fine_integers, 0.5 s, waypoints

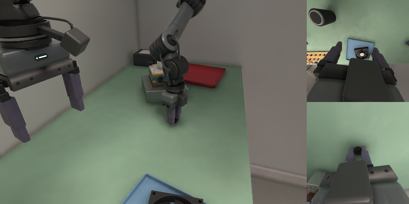R 224 -33 21, 0 0 -100, 18 98 0, 24. L 251 390 269, 0 0 -100, 0 -100 0, 94. Base. Camera -49 531 453, 47 -73 -50, -84 -54 -2
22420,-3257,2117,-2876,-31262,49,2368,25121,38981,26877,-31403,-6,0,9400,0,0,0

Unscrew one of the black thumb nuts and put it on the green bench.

22422,-3308,1939,-2800,-31271,30,3568,25128,38978,26877,-31407,-8,-3,9400,-1,-2,-2
